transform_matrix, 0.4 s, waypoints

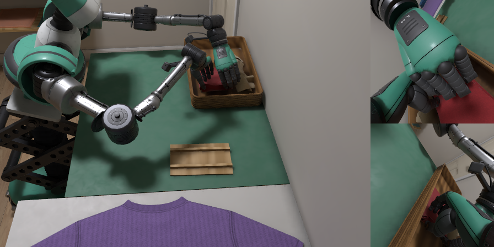R 610 -73 41, 30 0 -95, -2 100 -1, 27, tips 15 26 124, 21 68 125, 4 68 125, -12 69 121, -27 71 109. L 699 -72 40, 30 0 -95, -2 100 0, 27, tips 15 -26 124, 21 -68 125, 4 -68 125, -13 -68 121, -27 -70 110. Base. Camera 482 -1268 937, 4 74 -68, 100 -6 0
right matrix: -0.953 -0.019 0.303 0.610 -0.021 1.000 -0.002 -0.073 -0.303 -0.008 -0.953 0.041; gripper: 0.027; thumb: 0.015 0.026 0.124; index: 0.021 0.068 0.125; middle: 0.004 0.068 0.125; ring: -0.012 0.069 0.121; little: -0.027 0.071 0.109
left matrix: -0.954 -0.022 0.298 0.699 -0.022 1.000 0.004 -0.072 -0.298 -0.003 -0.955 0.040; gripper: 0.027; thumb: 0.015 -0.026 0.124; index: 0.021 -0.068 0.125; middle: 0.004 -0.068 0.125; ring: -0.013 -0.068 0.121; little: -0.027 -0.070 0.110
base: 0.000 0.000 0.000

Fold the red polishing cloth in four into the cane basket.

right matrix: -0.952 -0.019 0.304 0.604 -0.020 1.000 -0.002 -0.089 -0.304 -0.008 -0.953 0.107; gripper: 0.040; thumb: 0.015 0.020 0.124; index: 0.021 0.075 0.125; middle: 0.004 0.074 0.125; ring: -0.012 0.075 0.121; little: -0.027 0.077 0.109
left matrix: -0.954 -0.023 0.299 0.692 -0.023 1.000 0.003 -0.056 -0.299 -0.004 -0.954 0.110; gripper: 0.040; thumb: 0.015 -0.020 0.124; index: 0.021 -0.074 0.125; middle: 0.004 -0.075 0.125; ring: -0.013 -0.075 0.121; little: -0.027 -0.076 0.110
